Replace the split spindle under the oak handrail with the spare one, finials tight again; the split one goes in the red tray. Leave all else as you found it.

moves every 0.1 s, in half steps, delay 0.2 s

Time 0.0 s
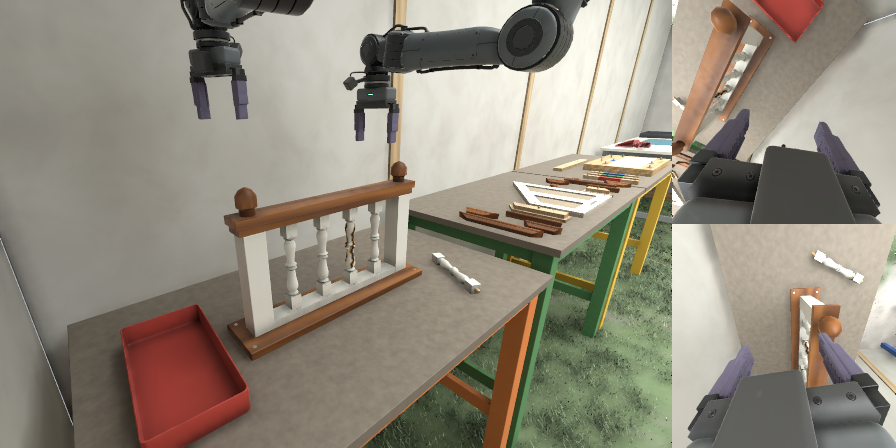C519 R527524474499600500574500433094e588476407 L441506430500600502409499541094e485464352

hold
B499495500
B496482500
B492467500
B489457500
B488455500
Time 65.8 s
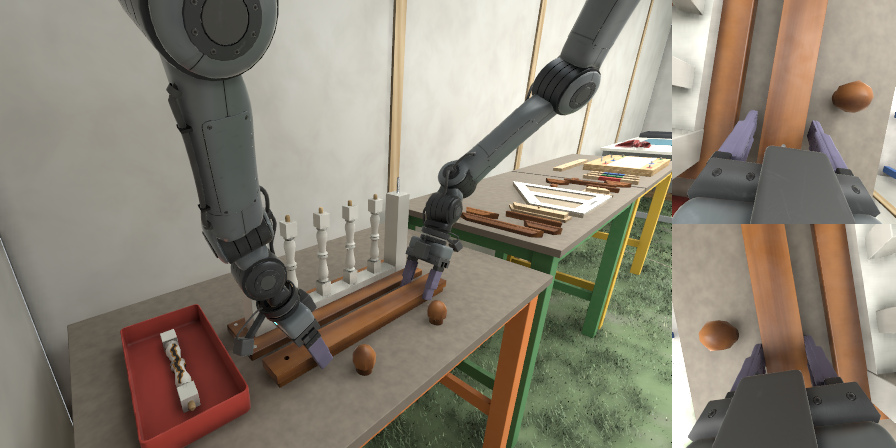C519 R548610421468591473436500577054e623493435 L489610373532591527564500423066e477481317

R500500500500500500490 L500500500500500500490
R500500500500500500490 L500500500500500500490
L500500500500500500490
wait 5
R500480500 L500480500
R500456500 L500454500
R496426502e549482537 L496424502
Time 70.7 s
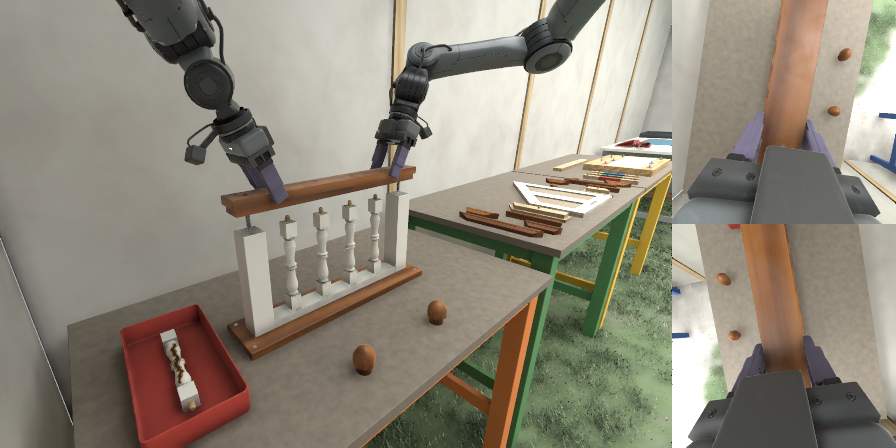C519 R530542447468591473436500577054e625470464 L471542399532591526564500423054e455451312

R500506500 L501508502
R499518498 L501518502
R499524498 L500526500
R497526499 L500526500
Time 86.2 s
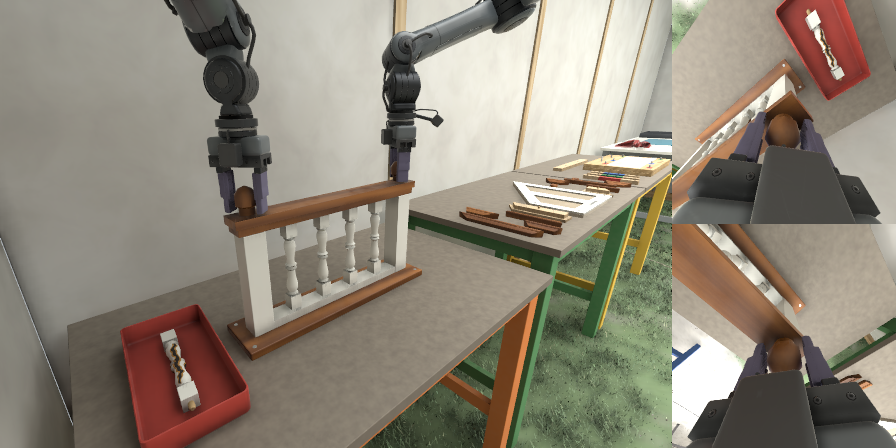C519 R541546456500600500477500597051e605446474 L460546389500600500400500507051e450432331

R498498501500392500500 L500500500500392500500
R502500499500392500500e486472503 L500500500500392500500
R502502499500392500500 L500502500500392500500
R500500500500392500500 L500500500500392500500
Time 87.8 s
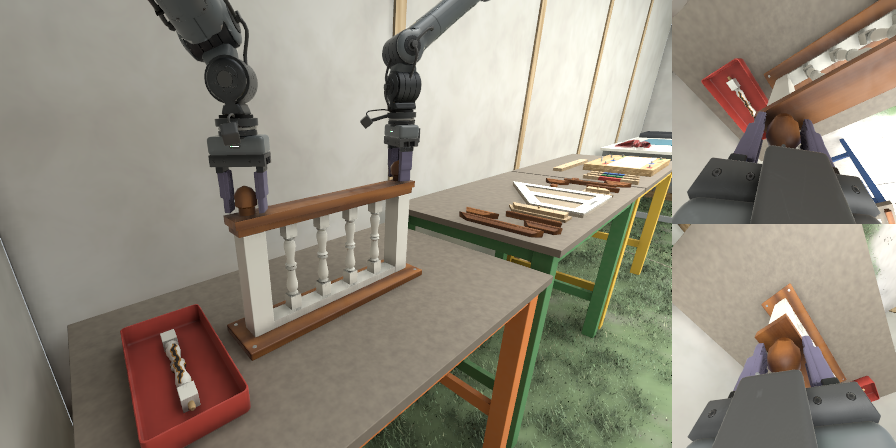C519 R541546456500600500538500407051e595429475 L460546389500600500600500508051e453447323

R500500500500398500460e500500500 L500500500501400502460
R500500500500436500460 L500500500500438500460
R500500500500478500460 L500500500500478500460
R500500500500496500460 L500500500500496500460
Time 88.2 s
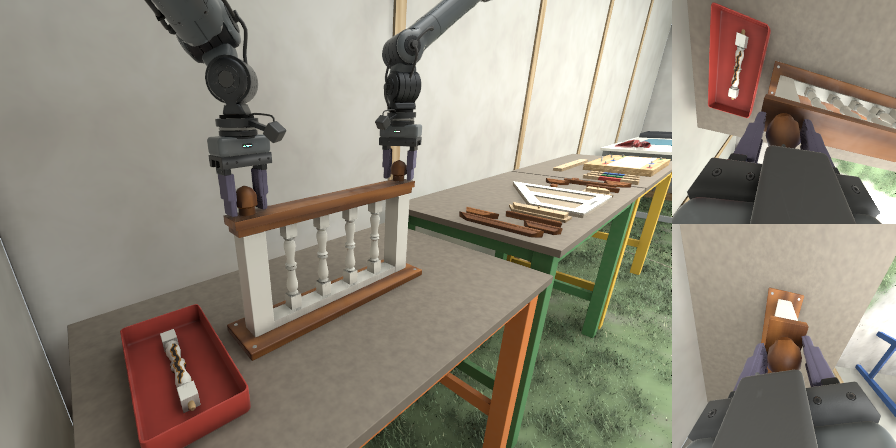C519 R541546456500600500591500459051e595429475 L460546389499600500567501574051e455450322

R500500500500500500490 L500500500500500500490
R500500500500502500490 L500500500500500500490
R500500500500508500490 L500500500500508500490
R500500500500546500500 L500500500500546500500
R500500500500588500500 L500500500500586500500e494484505
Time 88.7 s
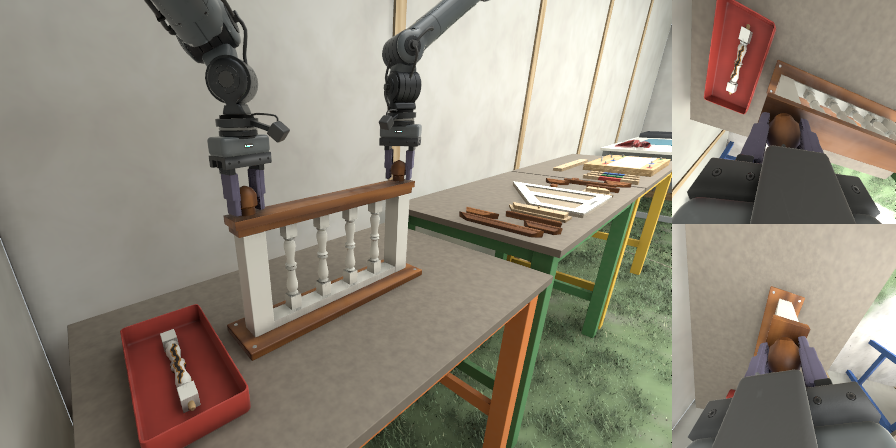C519 R541546456500600500593500462041e595429475 L460546389500600500563501577041e455451322

R500500500500606500500 L500500500500606500500
R500500500500608500500 L500500500499608498500
R500500500500608500500 L500500500499608498500
R502500499500608500500 L500500500500610500500e493480508
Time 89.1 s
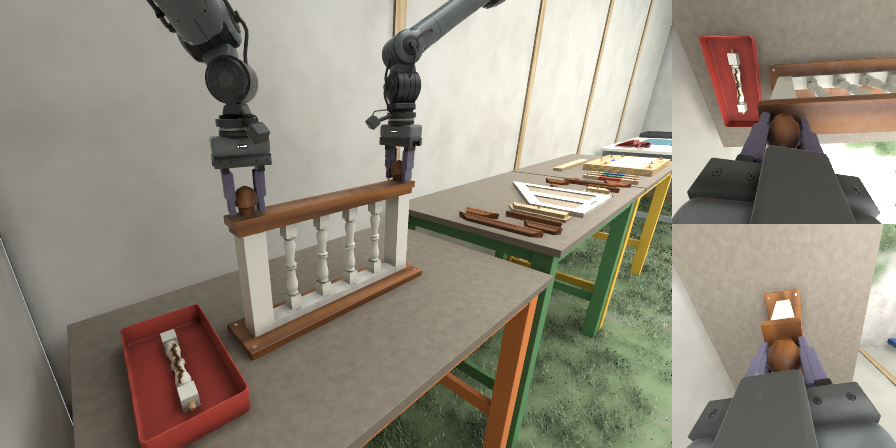C519 R541546456500600500559500420041e598433476 L460546389499600500594501533041e454448322

R502500499498608501500 L500500500499610498500
R502500499498608501500 L500500500499608498500
R502500499500608500500 L500500500499608498500
R502500499500608500500 L500500500497608499500
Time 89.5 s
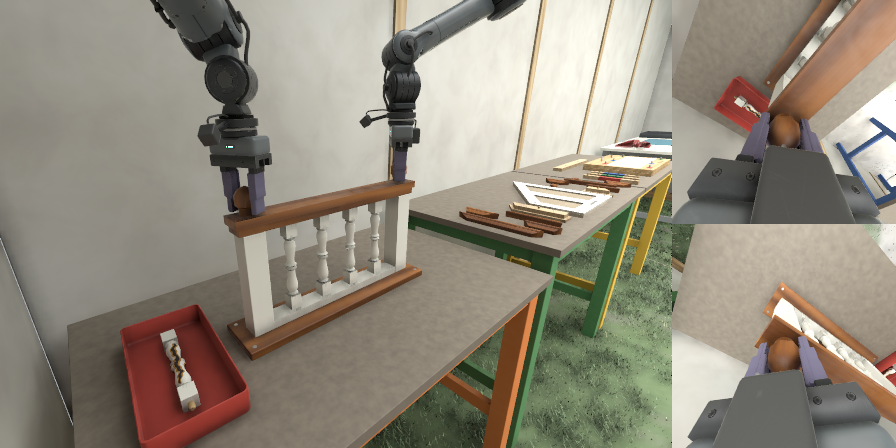C519 R541546456500600500482500402041e602440475 L460546389499600500588500453041e452445324

R502500499498610501500 L500500500498610501500e495480516
R502500499500608500500 L500500500498610501500
R502500499500608500500 L500500500497608499500
R500500500498610501500 L500500500498608501500
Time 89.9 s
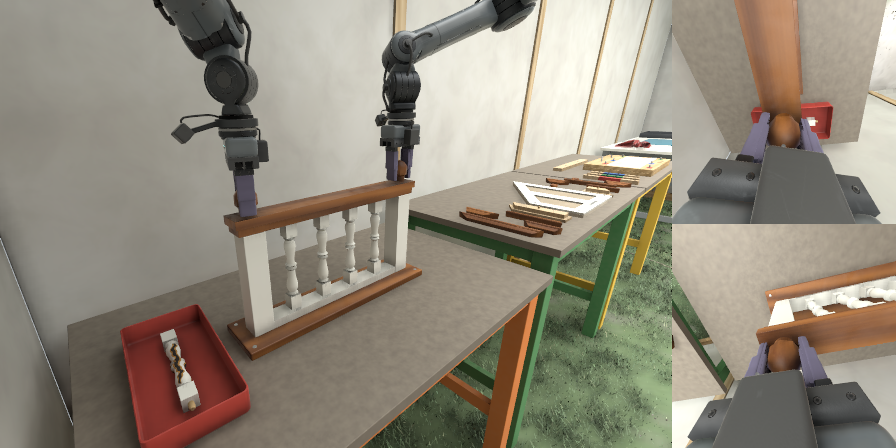C519 R541546456500600500415500447041e605446474 L460546389500600500526500403041e451441325

R500500500500610500500e507512496 L500500500498610501500
R500500500500608500500e500498500 L500500500498610501500
R500500500500608500500e501498502 L500500500498608501500
R500500500500608500500e501498502 L500500500498608501500
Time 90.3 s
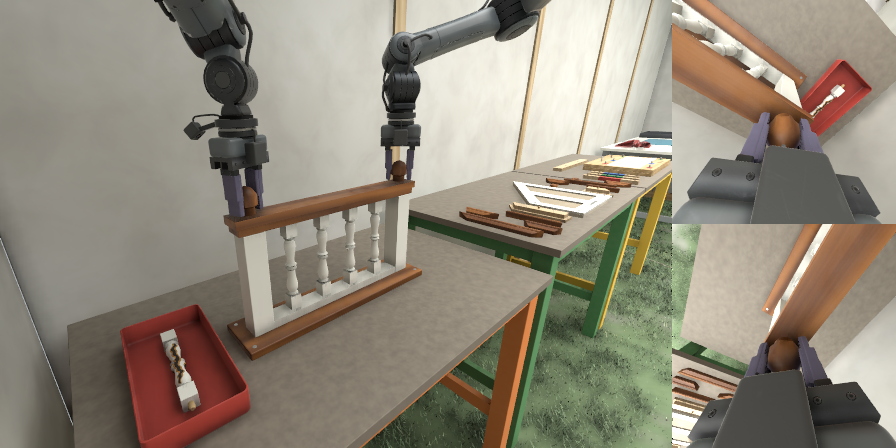C519 R541546456500600500404500526041e607451473 L460546390500600501446500416041e451438327

R500500500500610500500 L500500500498610501500
R500500500500610500500e500500500 L500500500498610501500
R500500500500608500500e501498502 L500500500498608501500e499476519
R500500500500608500500e501496502 L500500500498608501500
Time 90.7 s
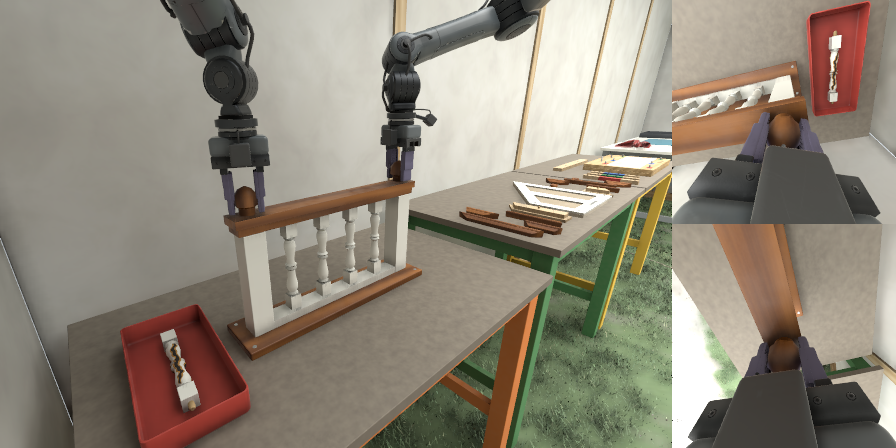C519 R541546456500600500454500589041e607451473 L460546390500600500402500482041e450434329

R500500500500608500500e500500500 L500500500498608501500
R500500500500602500510e498496501 L500500500500602500510
R500500500500564500500 L500500500500564500500
R500500500500522500500e496494502
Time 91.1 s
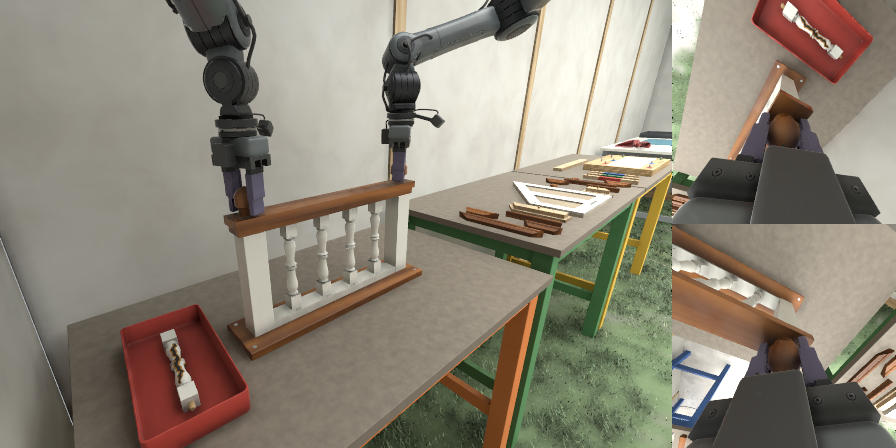C519 R541546456500600500533500594041e607451473 L460546389500600500420500560041e450429333

hold
hold
hold
hold
